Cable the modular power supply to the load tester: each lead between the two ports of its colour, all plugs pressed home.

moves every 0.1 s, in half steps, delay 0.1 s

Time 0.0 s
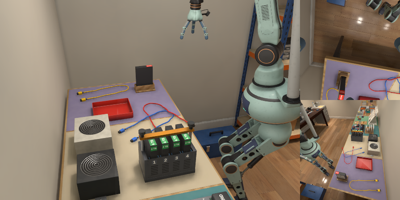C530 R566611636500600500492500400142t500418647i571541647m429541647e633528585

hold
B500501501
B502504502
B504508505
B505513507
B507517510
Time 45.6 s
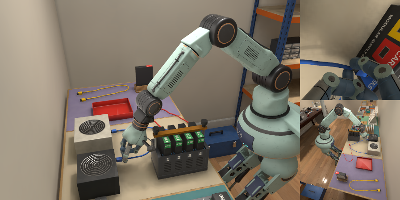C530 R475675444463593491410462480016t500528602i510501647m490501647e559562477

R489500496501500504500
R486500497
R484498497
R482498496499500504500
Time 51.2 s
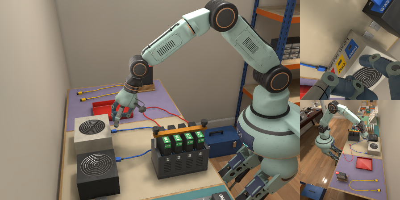C530 R466653480466593490410464475036t500528602i522512647m478513647e563553495

R475506607501496496500
R477520602
R480540586503498499500
R487562552503496499500
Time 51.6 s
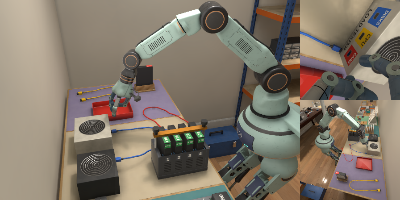C530 R461658501468594490410466472036t500528602i522512647m478513647e557558505

R496574518
R500566500
R501552498
R502530501
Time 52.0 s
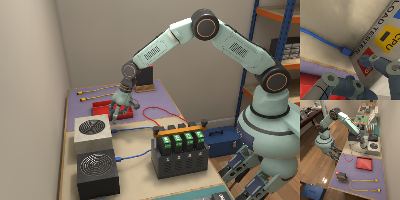C530 R460672504469594490410467471036t500528602i522512647m478513647e552565506

hold
hold
hold
R497522501501504498500
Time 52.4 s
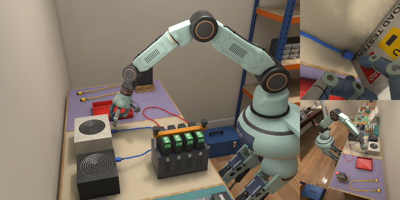C530 R460673504468594490410467471036t500528602i522512647m478513647e552565506

R496542505501510498500
R496550505500510500500
R499544504500508500500
R499534502
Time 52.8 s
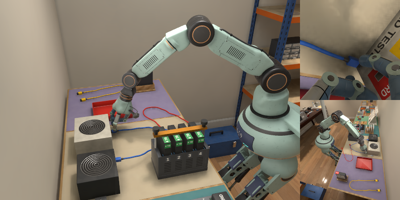C530 R460683505469595492408468477036t500528602i522512647m478513647e548571506

R499524502
R500512500
R500504500
hold
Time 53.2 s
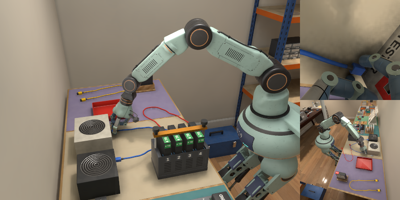C530 R460686505469595492408468477036t500528602i521513646m478513647e547572506

hold
Rm505497501
Rm510494496
Ri495497501
Ri490494496m500500499
Ri501500500m505497500
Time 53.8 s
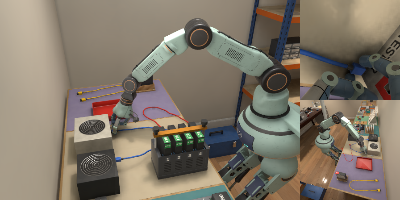C530 R460686505469595492408468477029t500528602i520512647m486508644e547572506

Rm510495494
Ri500500501m510494495
Ri497498501m505497500
Ri494496500m509495494
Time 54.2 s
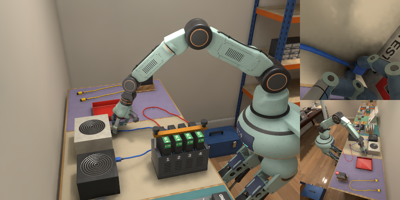C530 R460686505469595492408468477024t500528602i519511646m491504642e547572506

Rm510495493
Rm510496492
Rm508500495
Rt500500499i496497498m506502497
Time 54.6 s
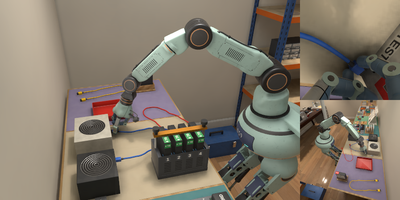C530 R460685505469595492408468477021t500528602i518510647m493500640e547572506

Rt500500498m506503498
Rt500500499i502501500m497502499
Ri503502500m495502499
Ri505503501m495502499
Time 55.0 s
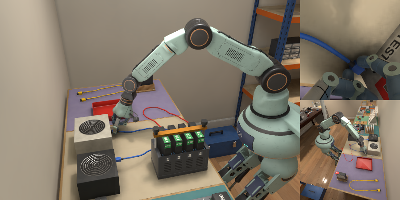C530 R460686505469595492408468477022t500528601i518511647m492502639e547572506

Rt500499498i506503502m495502499
Rm495503500
Rt500499498i505501502m494504501
Ri504499502m493504502
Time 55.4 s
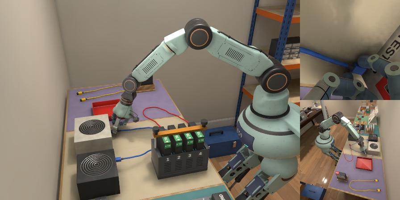C530 R460686505469595492408468477027t500527599i520512647m486504638e547572506

Ri503498502m492504502
Ri502497502m493504502
Rt500501501
Ri503498502
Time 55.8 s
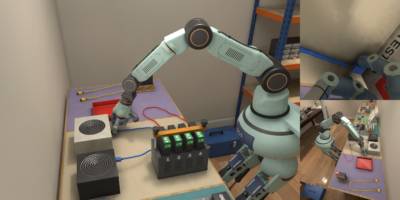C530 R460685505468595492408468478032t500527599i519511647m478509641e547572506

Rt500501502i504498501
Rt500501502i505499501
Rt500501502i506500500
R501508498t500500502
Rt500500501i507501500
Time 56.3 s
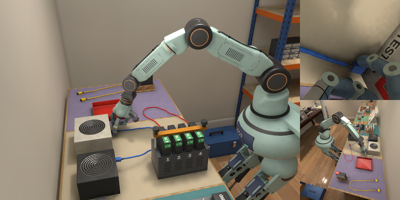C530 R460686505468595492408467478035t500529602i519511647m476510641e547572506

R501508496
Ri507501502
Ri506500503
Ri504498502
Ri504499502m506500501
Ri502500501
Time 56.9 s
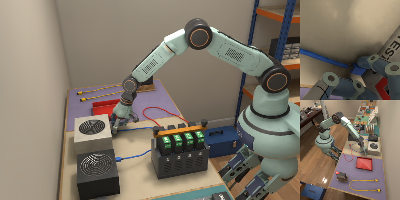C530 R460686505468595492408467478035t500528602i519511646m476510641e547572506

Ri500499501m511497495
R500506500i494496499m510496495
Rm510495495
Rm509495494
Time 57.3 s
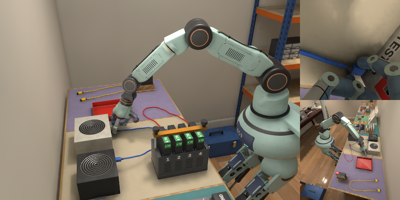C530 R460686504468595492408467477026t500528603i517511646m487507638e547572506

Rm509495494
Rm509496494
Ri496497499m509497494
Ri496497499m510499493
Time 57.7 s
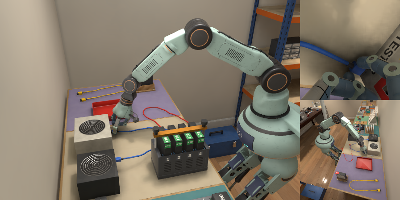C530 R460686504468595492408467477023t500528603i518511646m491502635e547572506

Rt500499498m510501494
Rm509502496
Rt500499498m506503498
Rt500500498i496497499m505504499
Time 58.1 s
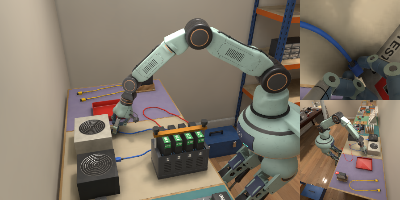C530 R460686505468595492408467477020t500528601i519511647m495500631e547572506

Rt500500499i502501500m498503504
Ri504502500m494505504
Rt500500501i506503500m493507506
Rt500501502i507503501m492508505
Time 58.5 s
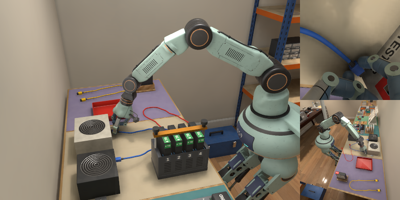C530 R460686505468595492408468477024t500528599i519512645m491504635e547573506

Ri509503503m491506505
Rt500500498i508501503m492504503
Rt500499498i506499502m492503501
Ri504498502m494502500
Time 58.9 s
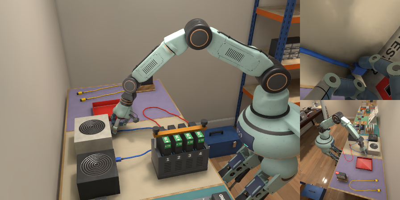C530 R460686505468595492408468478033t500528600i520513645m481510640e547573506

Rt500499499i502496502m496501500
Ri500495501
Ri500495501
Rt500500501i501496501
Rt500501502i502497502
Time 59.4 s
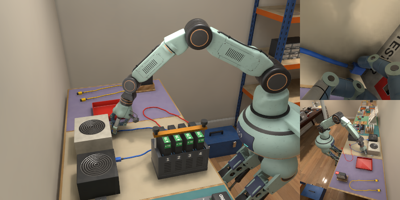C530 R460686504468595492408467478034t500527599i519511646m477512640e547572506

R502502501t500501502i503498502
R502482501t500501502i505499502
R500458500t500501502i506500501
R497436501i502502500m500500502
R499436502t500500501i499502499m504499502
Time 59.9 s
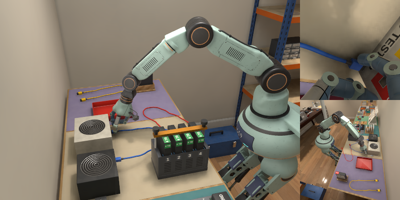C530 R460680504469595492408468477037t500528602i523510648m477512640e550568506

R499466502m505498502
R499500502m505499501
R500512500m502500502
hold
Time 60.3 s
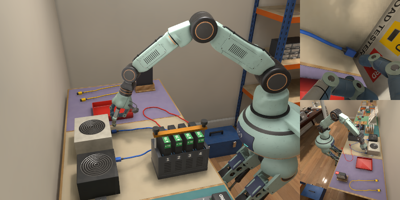C530 R460674505469595493408468477034t500528602i522512647m481511643e551566506

Rm499501502
Rm498501502
R498502499m498501502
R499518497
R501536498499502502500
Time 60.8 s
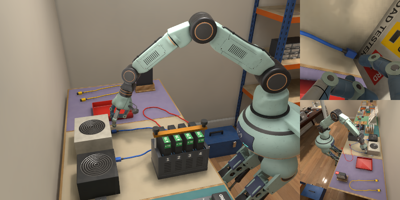C530 R460675505469595493408468477035t500528602i522512647m479512646e550567506

R501542498499504502500
R501540498
R501530498
R502522501
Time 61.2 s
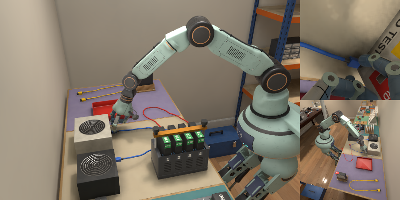C530 R460684504468594493408467479036t500528602i522512647m479512646e548571505

hold
R500502500
hold
hold
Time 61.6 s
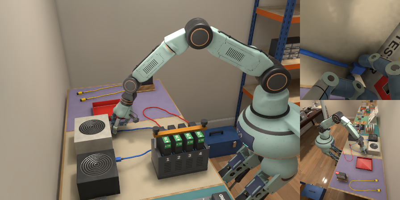C530 R460686504468594493408467479036t500528602i522512647m479512646e547572505

Ri494498500m505497501
Ri490495495m509495496
Ri490494495m510494495
Ri490494495m510494495
Ri490495494m510495494
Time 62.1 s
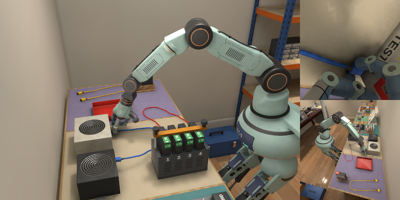C530 R460686504468594493408467479024t500528602i514507644m485508644e547572505

Ri490496494m510496494
Ri490498495m510497495
Rm510499496
Ri491500496
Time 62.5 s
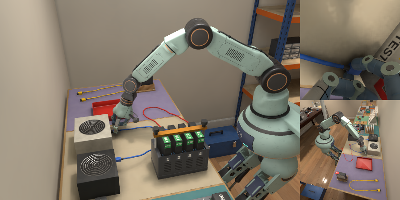C530 R460686504468594493408467479021t500528602i513504642m486505642e547572505

Rt500499498
hold
hold
R509478492
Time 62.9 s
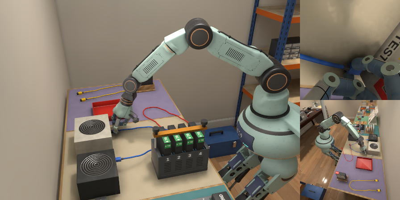C530 R460686504468594493408467479021t500527600i513504642m486505643e547572505

R517456480
R526454454
R530466430499500502500
R528476417
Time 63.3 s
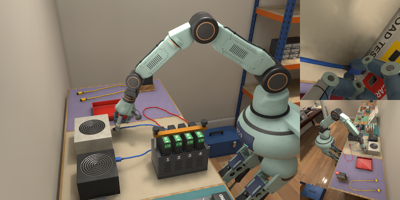C530 R465677495467594493408466479021t500527600i513504642m486506643e553563501

R527484414497498501500
R523490419
R515492429499498502500
R503498448
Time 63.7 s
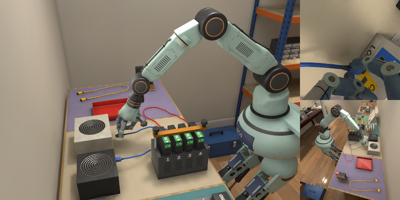C530 R470674478466594492409465479021t500527600i513504642m486506643e556560493

R491500470
R492502487
hold
hold
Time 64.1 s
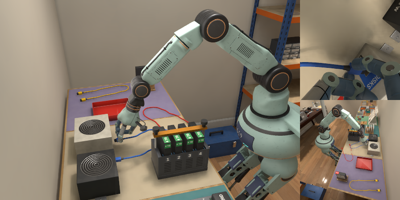C530 R468674473466594492409465478021t500527600i513504642m486506643e556561491

hold
R504516508499494502500
R509532511499486504500
R507538511499486504500
R504536506499490502500
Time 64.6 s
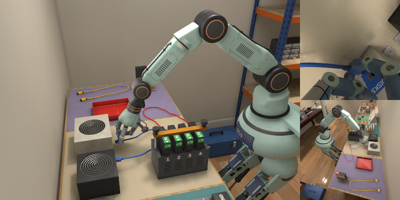C530 R469679475465593489411463473021t500527601i513504642m486506643e554563493

R501530503
R502522501500498500500
R500510500
hold
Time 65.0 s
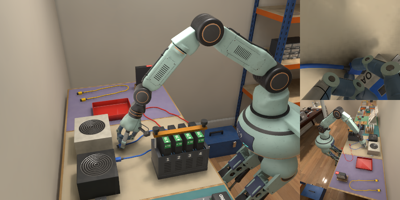C530 R470685475465593487412462470021t500527600i513504642m486506643e552565493

hold
Rt500500499i505503499m495503499
Rt500501500
Rt500501501
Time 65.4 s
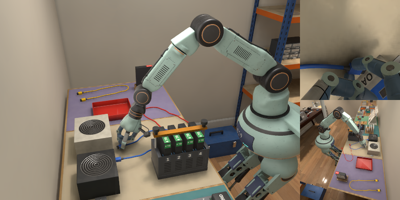C530 R470685475465593487412462470024t500527600i514505641m485508643e552565493

Ri504503499m495502499
Rt500499498i507505502m494504502
Rt500499499i504505504m497503503
Rt500499498i500502502m501501502
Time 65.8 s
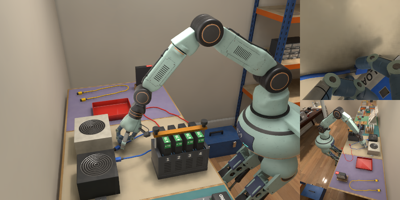C530 R470685475465593487412462470033t500528600i521509642m479511643e552565493

Ri498501502m502500502
Ri499501502m500500502
Ri500501502
Rt500500501i501501502
hold
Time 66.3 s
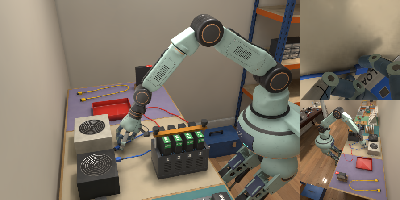C530 R470685475465593487412462470035t500527599i521512646m478512646e552565493

R500502500500498500500t500501502
R497502501499490504500t500501502
R492502504497482508500t500501503
R489500503497480508500
R487502502497482508500
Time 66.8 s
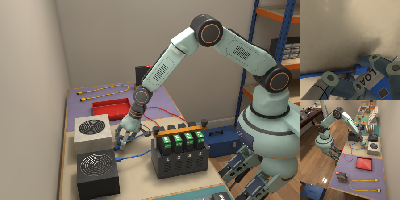C530 R469685475463591483417459462036t500528602i521512646m478512646e552566494

R487506500498488506500
R487508500499496502500
hold
hold
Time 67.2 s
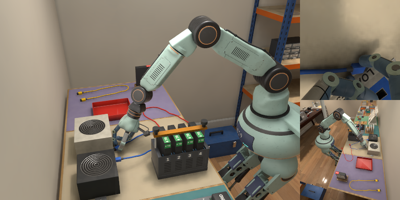C530 R466686475461590479421456457036t500528603i521512646m478512646e550568495

hold
R499500497i500500501
R499500496
hold
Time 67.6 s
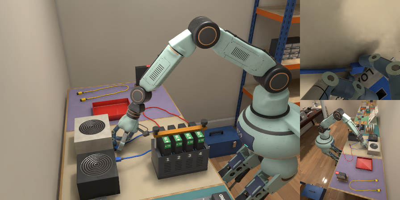C530 R466686475461590479421456457036t500529603i521512647m478512646e550568495

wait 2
Ri502501499
Ri502501500m505497501
Ri498498500m509495497
Ri494496500m501500500
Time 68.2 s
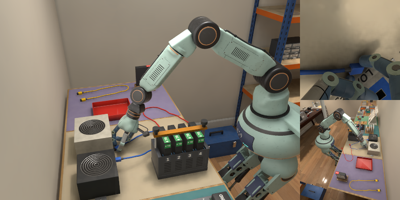C530 R466686475461590479421456457034t500529603i522513647m481511647e550568495

Ri490494496m498501500
Ri501500500m505497501
Rm510494495
Ri495497501m505497498
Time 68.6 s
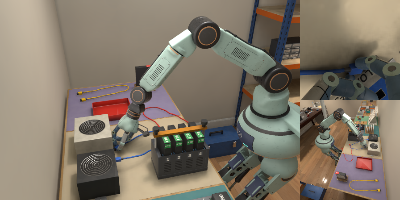C530 R466686475461590479421456457029t500528603i518510646m485509646e550568495

Ri490494495m498501499
Ri490494495m505497500
Ri493496496m511494494
Ri497500499m514493492
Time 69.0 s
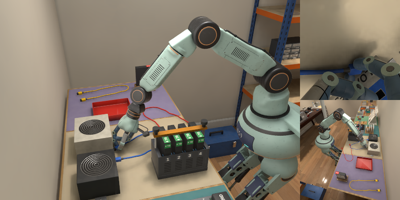C530 R466686475461590479421456457024t500529603i514506644m486507646e550568495

Ri496501499m512493492
Ri494501499m509497495
Ri493500498
Rt500500499m507500497
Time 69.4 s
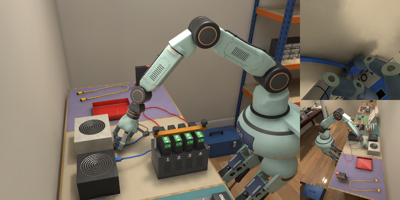C530 R466686475461590479421456457022t500528603i515507645m488503642e550568495

R503490499500502500500t500499498
R510474501500504500500m507501497
R513466500501514498500
R510470495502530494500
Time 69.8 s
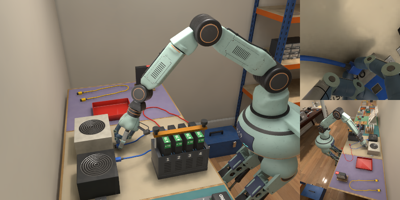C530 R467682475461590481419457461022t500528601i515508645m488504642e553564494

R503478491502536494500
R499480491502536494500
R498478493501528496500
R496474492501516498500
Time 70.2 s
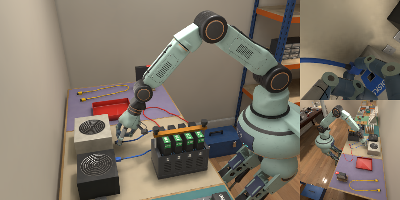C530 R468677474461592493410461482022t500527601i515508645m488504642e555561491

R497480497
R498492499
hold
hold
R500500500498498499500
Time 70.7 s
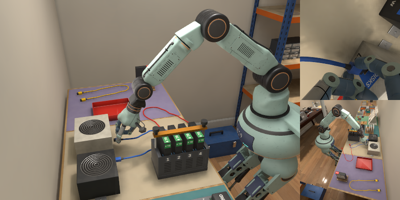C530 R467674473461592494409461484022t500527601i515508645m488504642e556561491

R501502503492490499500
R499502508488482498500
R496500507490484499500
R491500503492488499500
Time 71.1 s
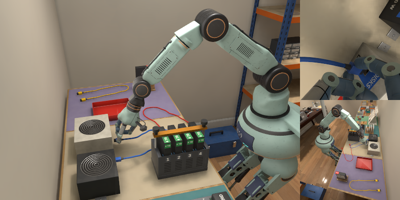C530 R467675474463592485411461479022t500527601i515508645m488504642e555561494

hold
R498500499497498501500
hold
hold
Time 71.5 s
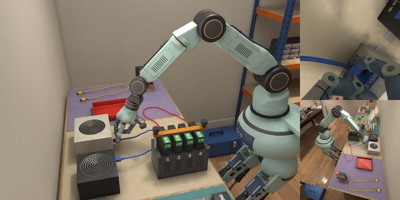C530 R466675474464591480412460476022t500527601i515508645m488504642e555562495

R497500501t500500499
R496500501
R494498498
R494498498
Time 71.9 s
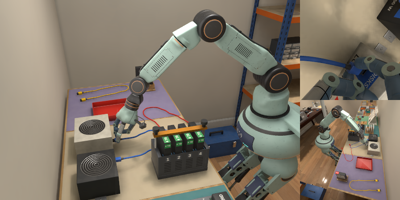C530 R466675474464591480412460476022t500527600i515508645m488504642e554562495

R494500498t500501501
R494502500499500502500t500501502
R494502498498500506500
R494502498499500508500
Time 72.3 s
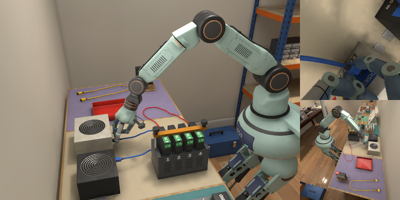C530 R465675473463591480412459476022t500528601i516507645m489503642e554562495

hold
R496500501499500502500
R496500501
hold
